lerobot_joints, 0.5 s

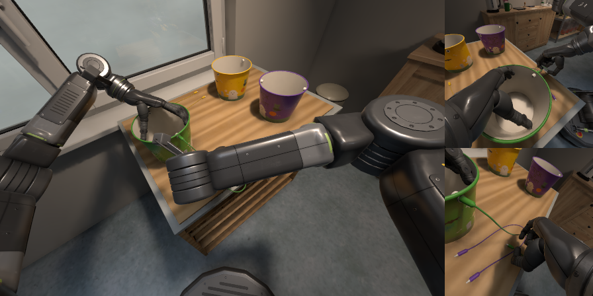R joints 109 0 -96 110 57 -105 143, 463 87 54, 12 20 -97, 86 -52 0, 10, tips 17 29 106, 18 64 108, 6 43 74, -10 41 66, -22 39 59. L joints 84 50 -48 73 117 -96 -22, 538 255 119, -50 -30 -82, -51 86 0, 96, tips 12 12 121, 20 -122 113, 4 -120 115, -12 -122 111, -28 -116 93. Torso joints 106. Base. Head 9 34. Camera 229 15 462, 61 12 -78, 14 -99 -4
{"right_j1.pos": 109.3, "right_j2.pos": 0.0, "right_j3.pos": -95.9, "right_j4.pos": 109.6, "right_j5.pos": 56.9, "right_j6.pos": -105.0, "right_j7.pos": 142.5, "right_grip.pos": 10, "right_thumb_x.pos": 17.3, "right_thumb_y.pos": 29.2, "right_thumb_z.pos": 106.3, "right_index_x.pos": 17.7, "right_index_y.pos": 64.4, "right_index_z.pos": 107.5, "right_middle_x.pos": 6.5, "right_middle_y.pos": 43.4, "right_middle_z.pos": 73.7, "right_ring_x.pos": -10.0, "right_ring_y.pos": 40.5, "right_ring_z.pos": 65.6, "right_little_x.pos": -21.7, "right_little_y.pos": 39.1, "right_little_z.pos": 59.3, "left_j1.pos": 83.9, "left_j2.pos": 49.5, "left_j3.pos": -47.9, "left_j4.pos": 73.3, "left_j5.pos": 117.0, "left_j6.pos": -95.7, "left_j7.pos": -22.2, "left_grip.pos": 100, "left_thumb_x.pos": 12.5, "left_thumb_y.pos": 12.4, "left_thumb_z.pos": 120.9, "left_index_x.pos": 20.0, "left_index_y.pos": -121.7, "left_index_z.pos": 113.1, "left_middle_x.pos": 3.9, "left_middle_y.pos": -119.9, "left_middle_z.pos": 115.3, "left_ring_x.pos": -12.0, "left_ring_y.pos": -122.3, "left_ring_z.pos": 110.7, "left_little_x.pos": -27.8, "left_little_y.pos": -116.2, "left_little_z.pos": 93.1, "t1.pos": 106.3, "forward.pos": 0.0, "left.pos": 0.0, "turn_left.pos": 0.0, "pan.pos": 8.5, "tilt.pos": 34.4}

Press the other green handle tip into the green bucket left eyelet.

{"right_j1.pos": 108.3, "right_j2.pos": -0.4, "right_j3.pos": -97.9, "right_j4.pos": 110.6, "right_j5.pos": 56.4, "right_j6.pos": -105.5, "right_j7.pos": 146.3, "right_grip.pos": 10, "right_thumb_x.pos": 17.3, "right_thumb_y.pos": 28.6, "right_thumb_z.pos": 106.2, "right_index_x.pos": 17.6, "right_index_y.pos": 64.9, "right_index_z.pos": 107.7, "right_middle_x.pos": 6.4, "right_middle_y.pos": 44.0, "right_middle_z.pos": 73.2, "right_ring_x.pos": -10.0, "right_ring_y.pos": 40.5, "right_ring_z.pos": 64.9, "right_little_x.pos": -21.3, "right_little_y.pos": 39.2, "right_little_z.pos": 59.1, "left_j1.pos": 95.1, "left_j2.pos": 38.0, "left_j3.pos": -59.8, "left_j4.pos": 53.7, "left_j5.pos": 119.0, "left_j6.pos": -115.3, "left_j7.pos": -46.0, "left_grip.pos": 100, "left_thumb_x.pos": 15.0, "left_thumb_y.pos": 29.9, "left_thumb_z.pos": 112.5, "left_index_x.pos": 20.9, "left_index_y.pos": -124.2, "left_index_z.pos": 111.7, "left_middle_x.pos": 4.4, "left_middle_y.pos": -124.1, "left_middle_z.pos": 113.3, "left_ring_x.pos": -12.9, "left_ring_y.pos": -126.0, "left_ring_z.pos": 108.6, "left_little_x.pos": -29.2, "left_little_y.pos": -120.9, "left_little_z.pos": 88.4, "t1.pos": 105.4, "forward.pos": 0.0, "left.pos": 0.0, "turn_left.pos": 0.0, "pan.pos": 8.5, "tilt.pos": 34.4}
